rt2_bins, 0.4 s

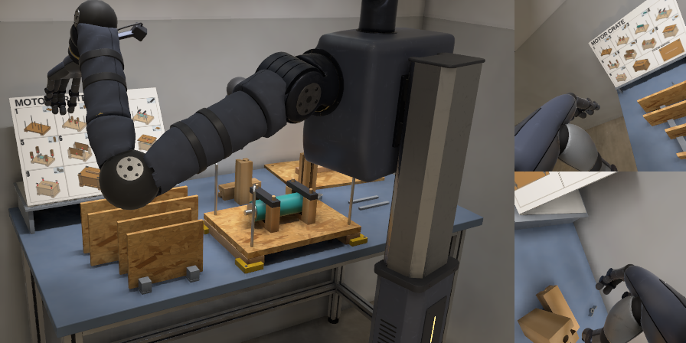R 661 -167 182, -6 -40 -92, 99 11 -11, 62, tips 15 8 124, 24 85 125, 6 86 125, -10 40 66, -21 39 60. L 427 446 423, 0 0 -100, -100 0 0, 96, tips 15 12 123, 21 -106 124, 4 -106 125, -13 -107 122, -28 -104 102. Base. Camera -630 985 737, 67 -66 -35, -69 -72 4

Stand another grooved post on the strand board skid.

0 133 132 85 109 106 79 92 128 128 128 128 128 128 128 128 128 128 128 128 128 128 128 128 128 128 128 128 128 0 128 128 128 128 128 128 128 128 128 128 128 128 128 128 128 128 128 128
